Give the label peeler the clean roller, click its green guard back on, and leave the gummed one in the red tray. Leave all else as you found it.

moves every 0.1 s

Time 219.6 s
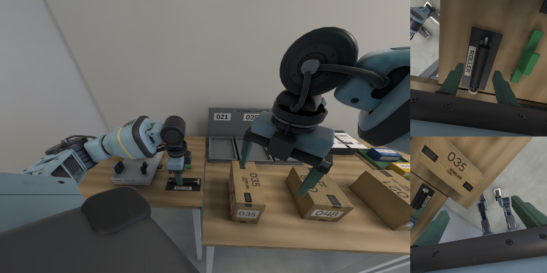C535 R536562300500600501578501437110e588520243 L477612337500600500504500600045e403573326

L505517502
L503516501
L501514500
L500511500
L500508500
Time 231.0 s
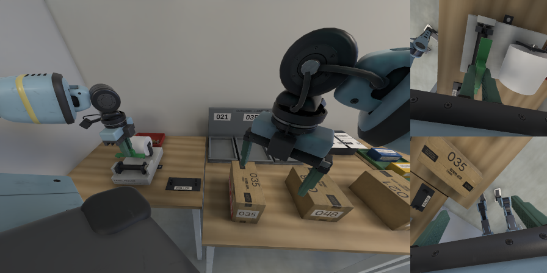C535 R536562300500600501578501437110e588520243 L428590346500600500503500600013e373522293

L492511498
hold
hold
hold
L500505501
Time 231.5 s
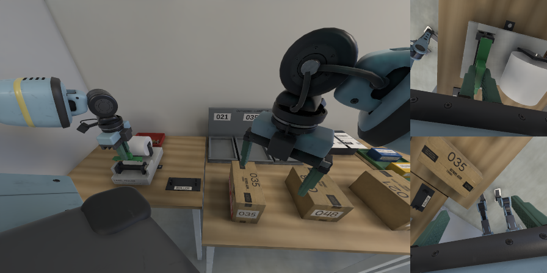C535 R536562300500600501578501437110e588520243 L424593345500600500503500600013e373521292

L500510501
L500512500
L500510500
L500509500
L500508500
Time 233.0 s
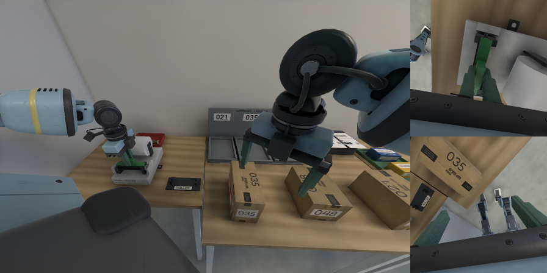C535 R536562300499600501578501437110e588520244 L424602346500600501503499600013e373523295

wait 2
L499511500
L499506500
L499502500
L499499500
L499498500
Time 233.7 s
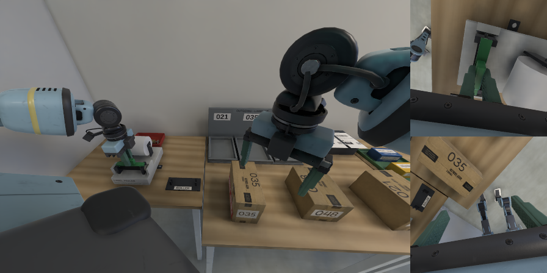C535 R536562300500600501578501437110e588520243 L425602345500600500503500600013e373523294

hold
hold
L500500500500500500500
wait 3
L500500500500500500532
hold
hold
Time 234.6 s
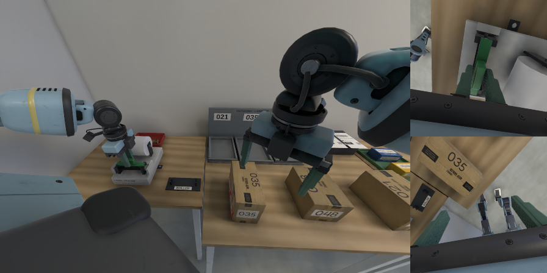C535 R536562300500600501578501437110e588520243 L425602345500600500503500600028e374523294

hold
hold
hold
L500497500
L499490500
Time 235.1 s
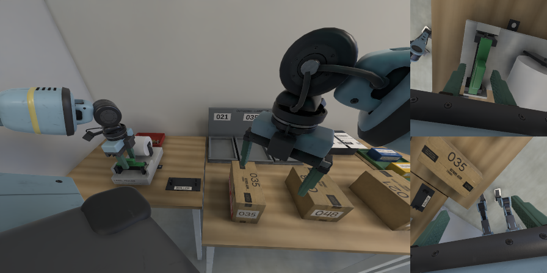C535 R536562300500600501578501437110e588520243 L425601345500600500503500600045e374523294

L499481500
L499472500
L500466500
L500464500
L500468500
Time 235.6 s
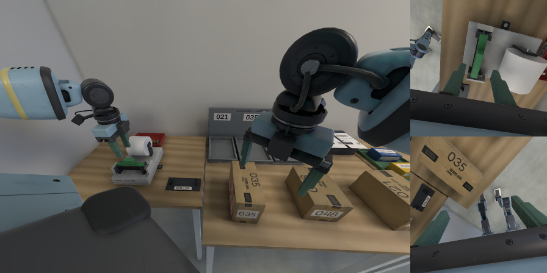C535 R536562300500600501578501437110e588520243 L424586345500600500503500600045e373519290

L500477500
L500487500
L500495500
hold
hold
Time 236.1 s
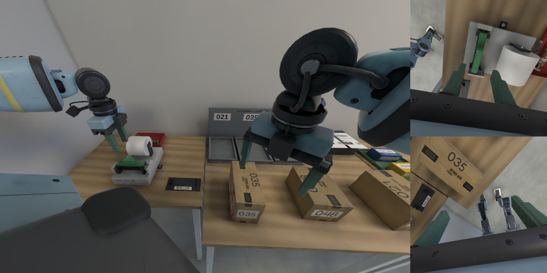C535 R536562300500600501578501437110e588520243 L424579345500600500503500600045e373518289

hold
hold
hold
hold
hold
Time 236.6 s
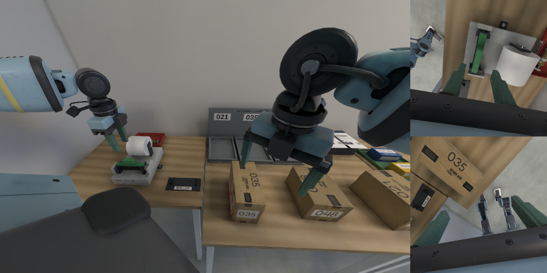C535 R536562300500600501578501437110e588520243 L424579345500600500503500600045e373518289

done
